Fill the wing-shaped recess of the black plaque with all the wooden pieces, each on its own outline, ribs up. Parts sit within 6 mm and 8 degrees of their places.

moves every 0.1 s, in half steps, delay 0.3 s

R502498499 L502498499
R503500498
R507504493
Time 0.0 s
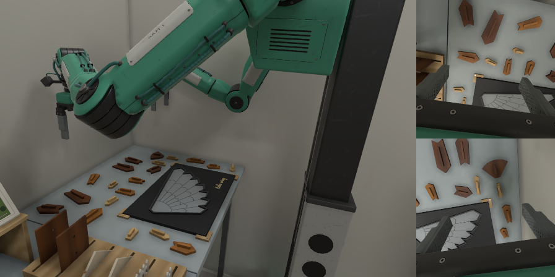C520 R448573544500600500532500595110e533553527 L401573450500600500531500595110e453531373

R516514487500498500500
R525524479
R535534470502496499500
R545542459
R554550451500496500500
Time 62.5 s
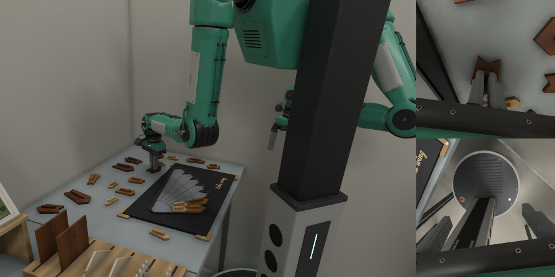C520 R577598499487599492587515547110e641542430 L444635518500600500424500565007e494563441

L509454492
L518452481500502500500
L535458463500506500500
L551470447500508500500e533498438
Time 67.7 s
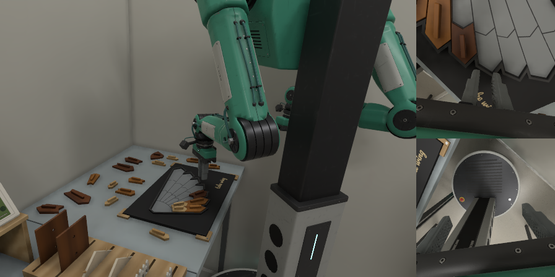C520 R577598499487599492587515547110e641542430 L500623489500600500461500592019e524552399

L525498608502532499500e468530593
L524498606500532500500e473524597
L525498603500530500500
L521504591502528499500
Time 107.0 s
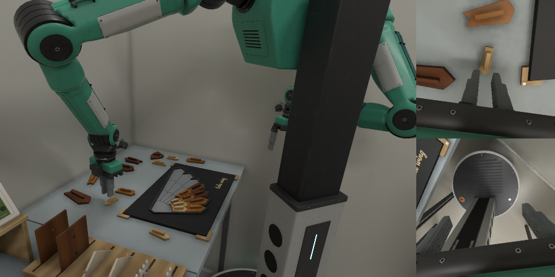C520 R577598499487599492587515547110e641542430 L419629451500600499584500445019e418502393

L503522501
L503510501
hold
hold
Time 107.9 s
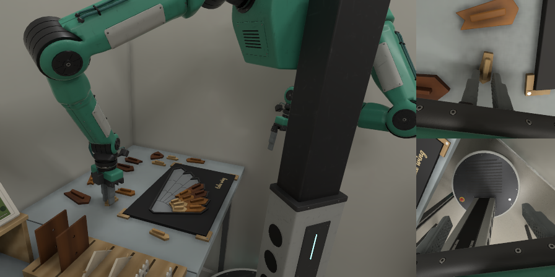C520 R577598499487599492587515547110e641542430 L420635451500600499583499444015e421508394

L503498501501500502497
hold
L502500499500498500497
hold
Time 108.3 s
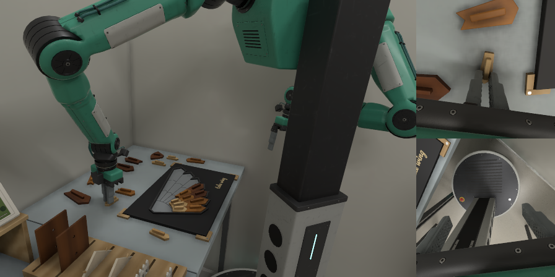C520 R577598499487599492587515547110e641542430 L420635451500600500583499444008e421508394

L502498499500500500500
hold
hold
hold
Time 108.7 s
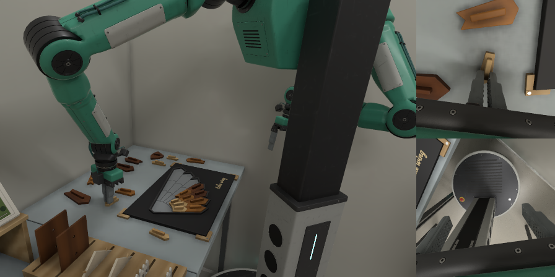C520 R577598499487599492587515547110e641542430 L420635451500600500583500444007e421508394

L501482502e498490494
L501466502500498500500
L507454500500490500500
L516450502500480500500
L525458502500460500500
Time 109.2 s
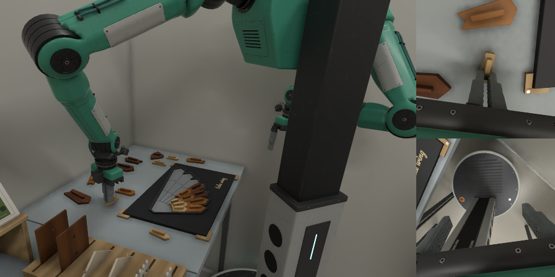C520 R577598499487599492587515547110e641542430 L420631451500600500584500445007e420505393

L538470504500440500500
L551484505500424500500
L559494507500412500500
L561500506500408500500
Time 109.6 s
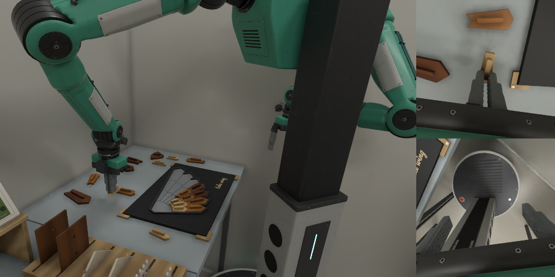C520 R577598499487599492587515547110e641542430 L426623452500600500597500477007e419500390

L561500506500408500500
L562500507500410500500
L562500507500410500500
L562500507500408500500
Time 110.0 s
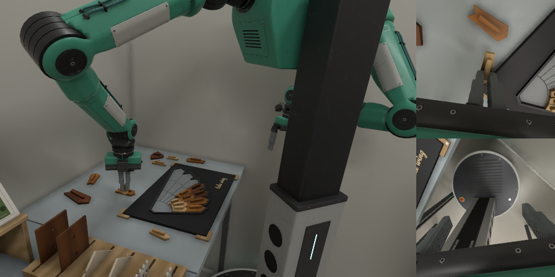C520 R577598499487599492587515547110e641542430 L437623453501600500594500535007e430509382

L562500507500408500500
L563500509498408501500
L561498510498410501500
L562500507500410500500
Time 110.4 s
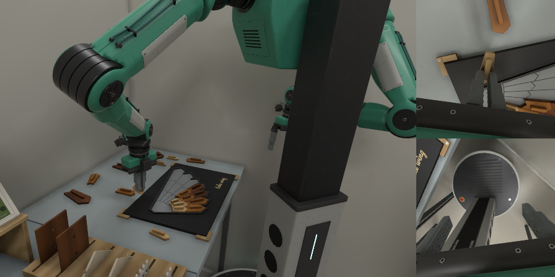C520 R577598499487599492587515547110e641542430 L449623454501600500551499586007e450522374

L565500508500408500500
L563500509498408501500
L560500511499412503500
L554504510499422503500
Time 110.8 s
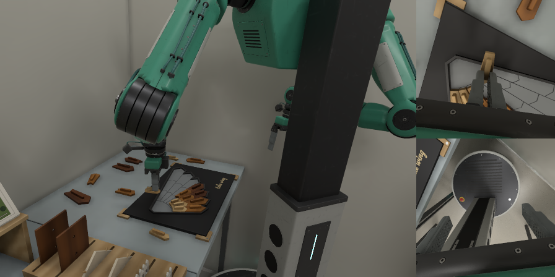C520 R577598499487599492587515547110e641542430 L462623456501600500485500599007e478535371

L547510505500434500500
L532520505500456500500e568512520
L521526503498478501500
L508516502
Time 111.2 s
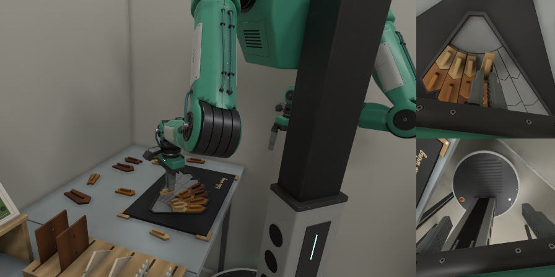C520 R577598499487599492587515547110e641542430 L473624458500600501433500574007e506541376

L501504502500498500500
hold
hold
L495502503500502500500
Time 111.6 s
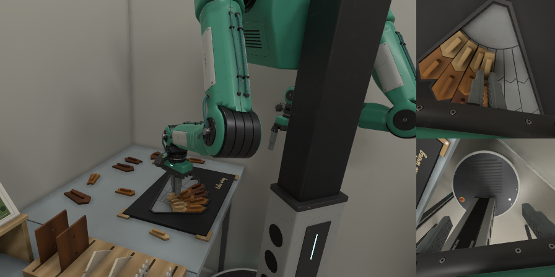C520 R577598499487599492587515547110e641542430 L475627458500600500426500567007e511542378

L491506504
L492508503
L496508501
L500510500
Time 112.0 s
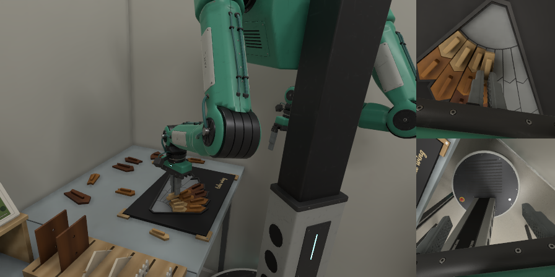C520 R577598499487599492587515547110e641542430 L474628458500600500426500567007e510543379

L502512499
L506510501
L508504505
L507502503
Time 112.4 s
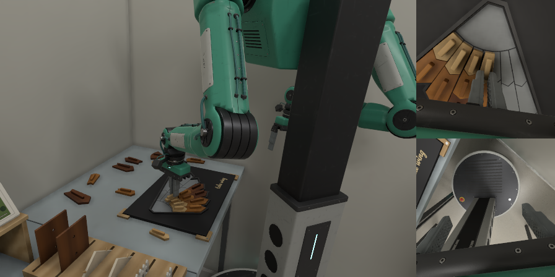C520 R577598499487599492587515547110e641542430 L474630458500600500426500567007e510543380

L504504502
hold
hold
L500500500
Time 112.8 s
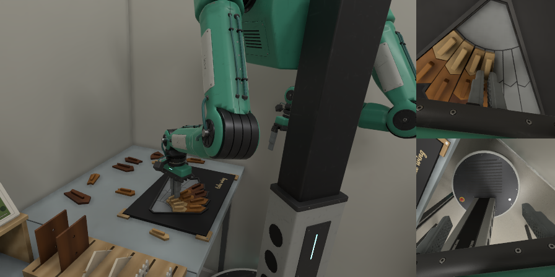C520 R577598499487599492587515547110e641542430 L475631459500600500426500567007e510544380

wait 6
L500500500500500500504
hold
L500492500
L498478501
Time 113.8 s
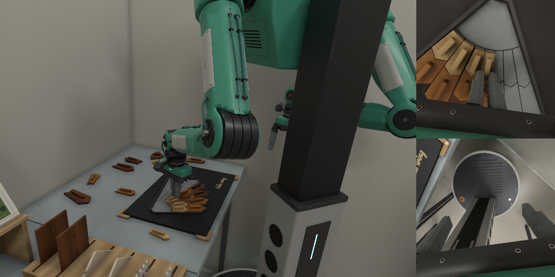C520 R577598499487599492587515547110e641542430 L475632459500600500426500567011e510544380

L494464506500504500500
L488456515500508500500
L476464533500514500500e461512509
L460482552500522500500e437526527
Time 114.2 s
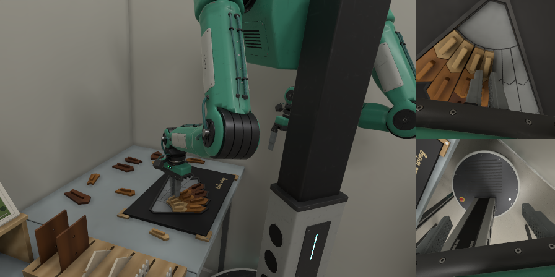C520 R577598499487599492587515547110e641542430 L474628459500600500427500568011e510543379

L446496571500532500508e417534549
L435500588500538500500e404538565
L431500595500542500500
L429498596502542499500
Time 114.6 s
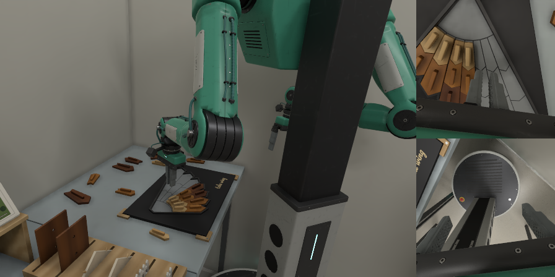C520 R577598499487599492587515547110e641542430 L467623469500600500439500579012e498548385

L428498595502542499500
L429498596500542500500
L431498595500542500500
L429496596500544500500e417498592
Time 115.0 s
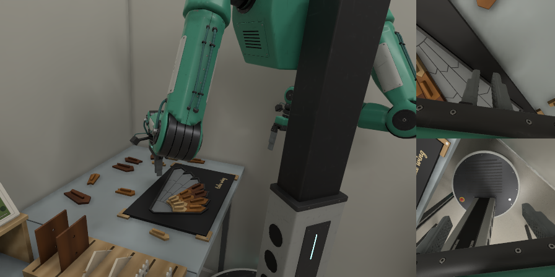C520 R577598499487599492587515547110e641542430 L451623490500600500466500594019e477554402

L430496594502542499500e423490594
L428496595502542499500
L430498594500542500500
L433496594501542502500
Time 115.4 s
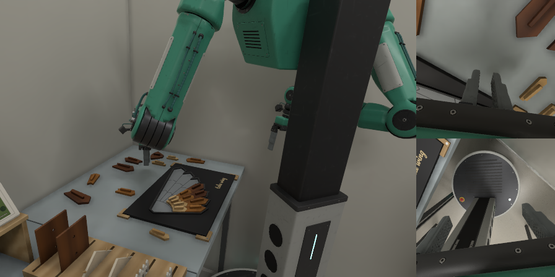C520 R577598499487599492587515547110e641542430 L434623512501600500501500600019e460554422

L437498589503540501500
L445504577503536501500
L459512558500526500500
L474520536500516500500
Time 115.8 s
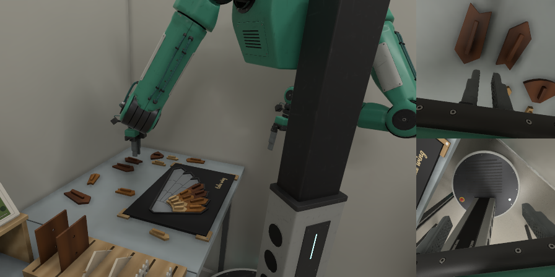C520 R577598499487599492587515547110e641542430 L421623530501600500528500596019e449550444

L487518520
L497508507501502502500
hold
hold
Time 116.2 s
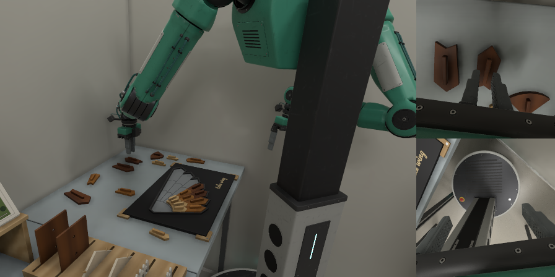C520 R577598499487599492587515547110e641542430 L413628539501600500541500591019e447547457

hold
hold
hold
L504496499
hold
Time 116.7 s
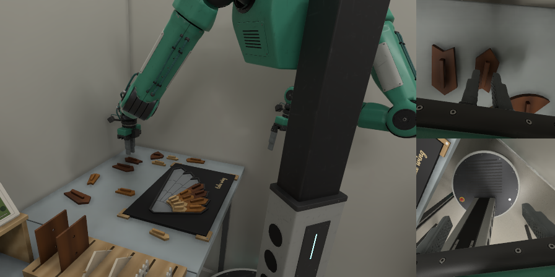C520 R577598499487599492587515547110e641542430 L413628539500600500541500591019e447547457

L503498498
hold
hold
L506514498
L509530499500502500500
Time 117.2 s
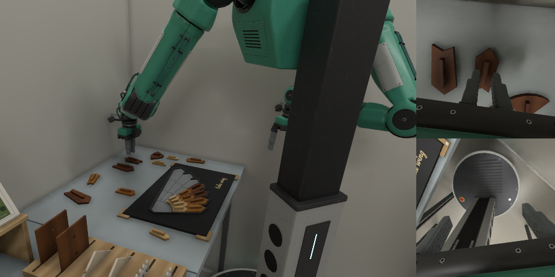C520 R577598499487599492587515547110e641542430 L414628539500600500541500591019e447547457

L507534500
L504526499
L502514499
L502502499
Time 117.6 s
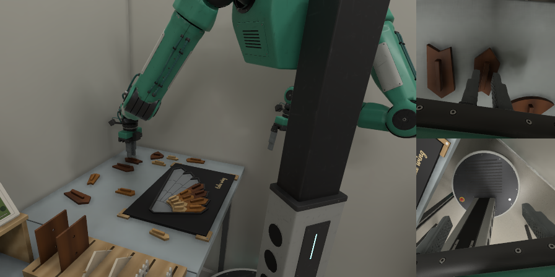C520 R577598499487599492587515547110e641542430 L414633539501600500541500591019e448547459

hold
L502498499500500500481
hold
L502498499
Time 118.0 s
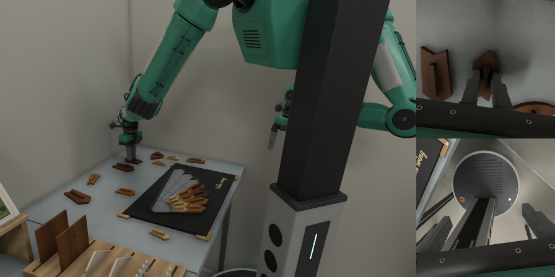C520 R577598499487599492587515547110e641542430 L415635539501600500541500591019e449547460

hold
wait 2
L502482499501500502506
L503464498
L512452492500506500500
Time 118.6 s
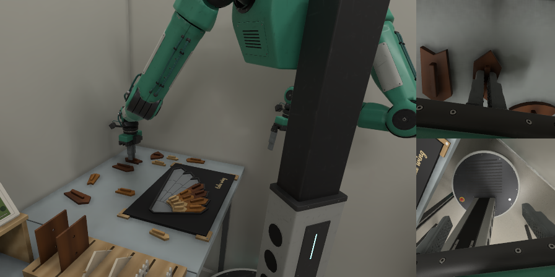C520 R577598499487599492587515547110e641542430 L415635539501600500541500591007e449547460

L523450485499516498500
L542458470500530500500
L561470458500544500500
L580484443500556500500e487500422
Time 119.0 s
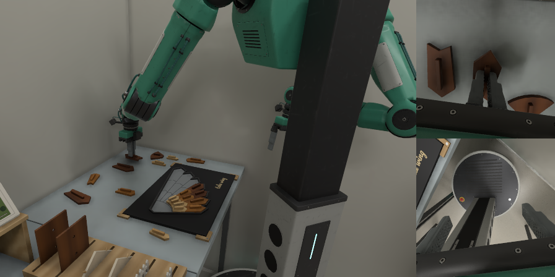C520 R577598499487599492587515547110e641542430 L416628538500600500544500590007e447548454

L593494434499564498500
L598498431499566498500
L598498434501566497500
L598500431500566500500
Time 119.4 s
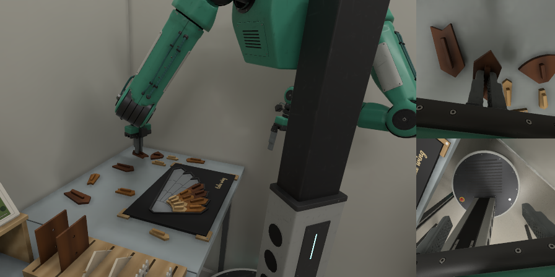C520 R577598499487599492587515547110e641542430 L430623529499600500573500569007e445548437

L598500431500566500500
L598498431499566498500
L598498431499566498500
L599500433500568500500
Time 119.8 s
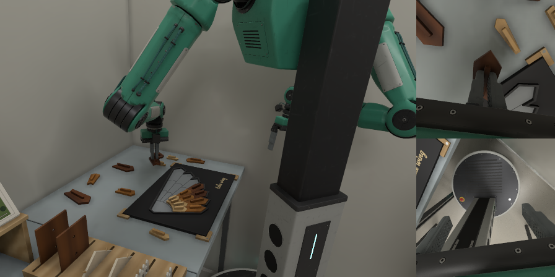C520 R577598499487599492587515547110e641542430 L451623514499600500597501526007e444546423

L596500435500566500500
L585504440499556498500
L571508451499546498500
L554518465500532500500
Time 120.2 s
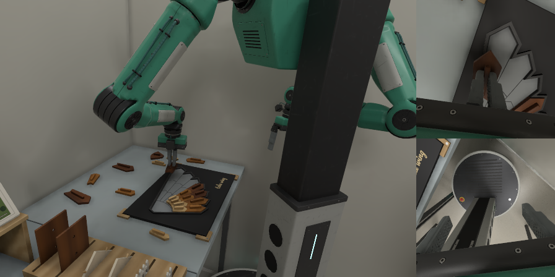C520 R577598499487599492587515547110e641542430 L472623500500600500597500476007e442543416

L535524477500518500500
L517516489
hold
L500500500
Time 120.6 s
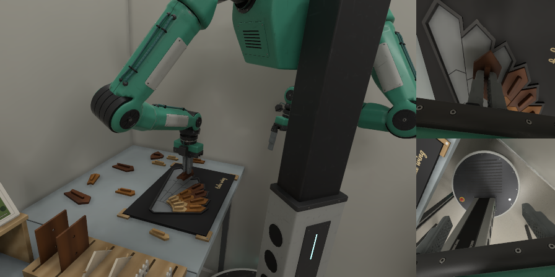C520 R577598499487599492587515547110e641542430 L486626490500600500585500448007e443543414

hold
hold
hold
L507502496
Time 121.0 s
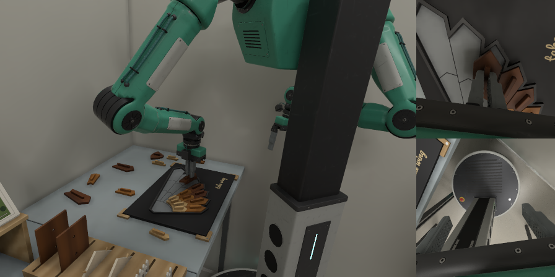C520 R577598499487599492587515547110e641542430 L487627490500600500585500447007e444543414

L512506492
L510508493
L503508498
L502510499
L503512501
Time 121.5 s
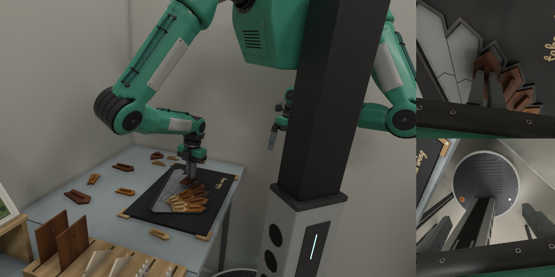C520 R577598499487599492587515547110e641542430 L488628489500600500585500447007e445544413

L506508501
L508504505
L508502505
L504504502
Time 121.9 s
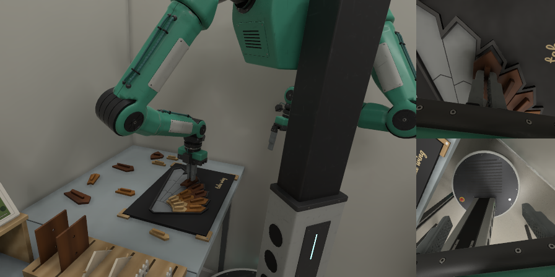C520 R577598499487599492587515547110e641542430 L488631489500600500585500448007e446545414

hold
hold
hold
L502498499500500500510
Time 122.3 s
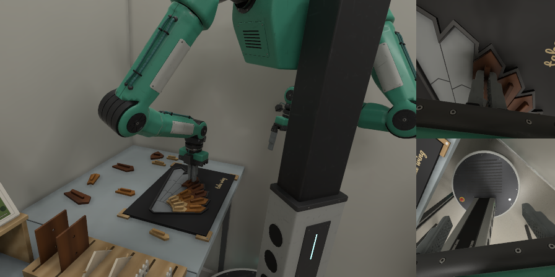C520 R577598499487599492587515547110e641542430 L489632489500600500585500448007e446545415

L502498499500500500504
L501496497
L502486499
L499470498
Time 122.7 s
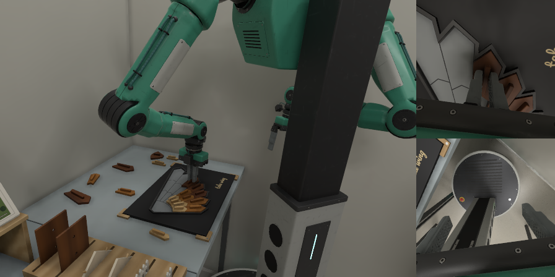C520 R577598499487599492587515547110e641542430 L489632489500600500585500448016e446545415

L489458498500506500500
L476456492500516500500
L451470484500532500500
L427488476500546500508
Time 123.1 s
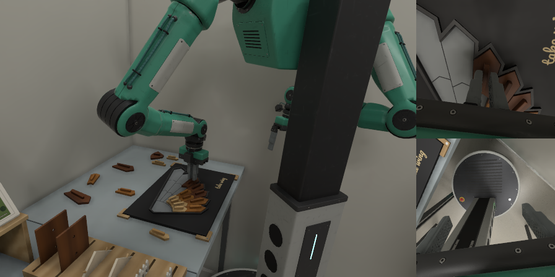C520 R577598499487599492587515547110e641542430 L489628489500600500585500447011e444543414

L405498469500558500500
L392500466500566500500
L385498463500568500500
L387498462500568500500
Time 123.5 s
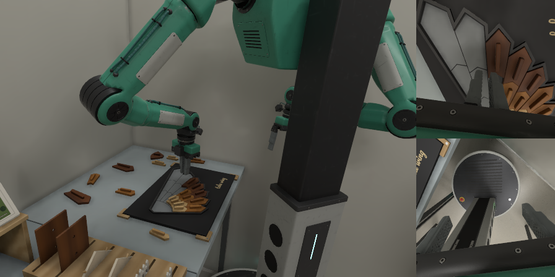C520 R577598499487599492587515547110e641542430 L474623484500600500563500423019e430532412

L387498462500570500500
L388498464500570500500
L402502466500560500500
L419510472501550502500
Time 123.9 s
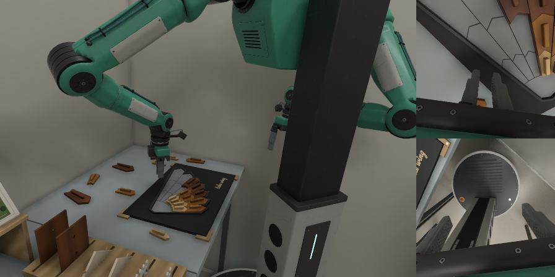C520 R577598499487599492587515547110e641542430 L453623477500600500523500403019e416513410

L445518481501532502500
L465522487498518501500
L486516493
L498506497500502500500
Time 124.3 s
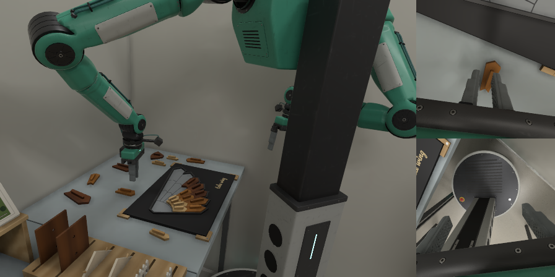C520 R577598499487599492587515547110e641542430 L433625471500600500482500402019e411504410

L502498499
hold
hold
L503498501
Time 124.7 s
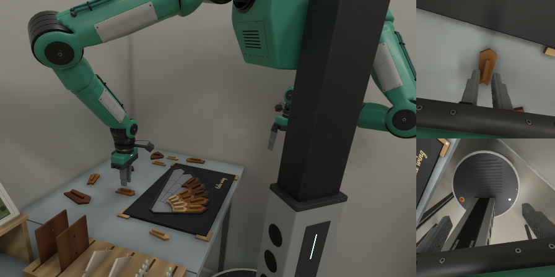C520 R577598499487599492587515547110e641542430 L430628469500600500478500403019e411504410

L504508499
L507524496
L507530493
L505526497
L503520498
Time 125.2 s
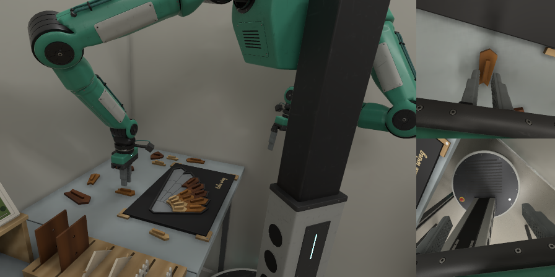C520 R577598499487599492587515547110e641542430 L430630469500600500478500403019e412506411

L502512499
hold
L502500499
L502500499500500500481
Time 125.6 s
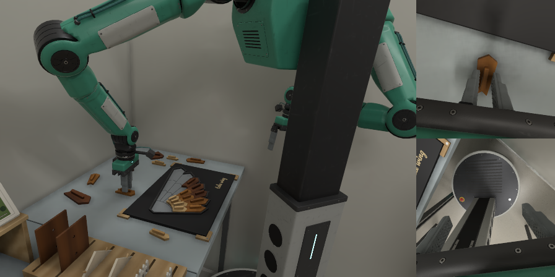C520 R577598499487599492587515547110e641542430 L430635469500600500478500403019e414510412

hold
hold
hold
hold
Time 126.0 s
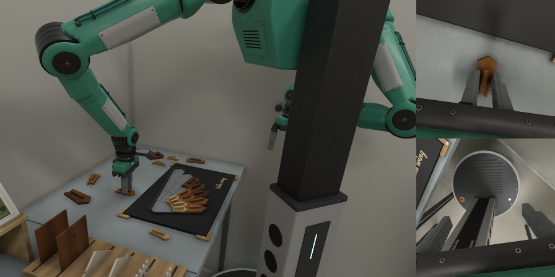C520 R577598499487599492587515547110e641542430 L430635469500600500478500403007e414510412

hold
L502480499501500502506
L504464499501498502500
L514452500500492500500
L528452503500480500500
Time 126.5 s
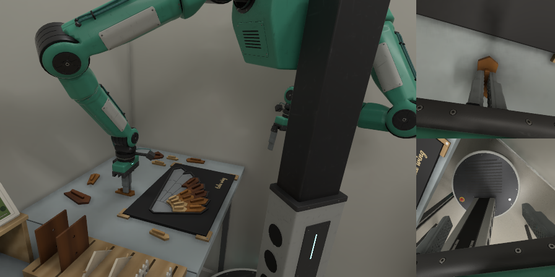C520 R577598499487599492587515547110e641542430 L430633469500600500478500402007e413509411

L551458505500460500500
L575470506500442500500
L598484508500428500500
L613494508500418500500
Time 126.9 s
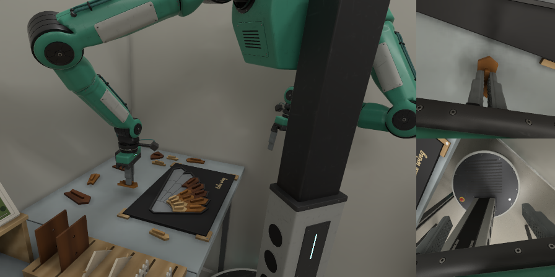C520 R577598499487599492587515547110e641542430 L436625469500600500494500400007e412504409

L621500509500414500500
L618502509500416500500
L607506506500422500500
L587510505500436500500
